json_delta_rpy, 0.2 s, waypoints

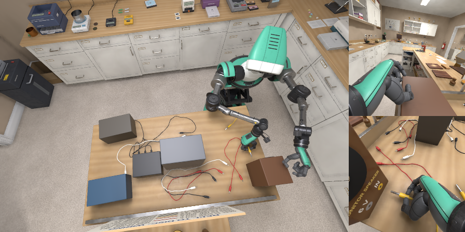R 670 -155 29, 47 27 -84, 2 -95 -30, 2, tips 18 34 107, 18 56 109, 6 45 62, -10 43 56, -22 42 51. L 836 -78 234, 46 -66 -60, -89 -32 -33, 14, tips 17 -27 106, 17 -68 108, 6 -43 74, -10 -40 66, -21 -39 59. Base. Camera 861 -628 1110, -43 0 -90, 11 99 -5

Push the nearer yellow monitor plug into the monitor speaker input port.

{"right": {"position": {"x": -0.2, "y": 0.2, "z": 0.2}, "grip": 0.00, "thumb": {"thumb_x": 1.0, "thumb_y": 12.1, "thumb_z": -6.1}, "index": {"index_x": 3.0, "index_y": -13.0, "index_z": -9.0}, "middle": {"middle_x": 0.0, "middle_y": 0.0, "middle_z": 0.1}, "ring": {"ring_x": -0.1, "ring_y": -0.1, "ring_z": -0.3}, "little": {"little_x": 0.0, "little_y": 0.5, "little_z": -0.3}}, "left": {"position": {"x": 0.5, "y": -0.1, "z": -6.6}, "thumb": {"thumb_x": 0.1, "thumb_y": 0.9, "thumb_z": 0.3}, "index": {"index_x": 0.1, "index_y": -0.1, "index_z": 0.3}, "middle": {"middle_x": 0.0, "middle_y": 0.0, "middle_z": 0.1}, "little": {"little_x": 0.1, "little_y": 0.4, "little_z": 0.1}}}
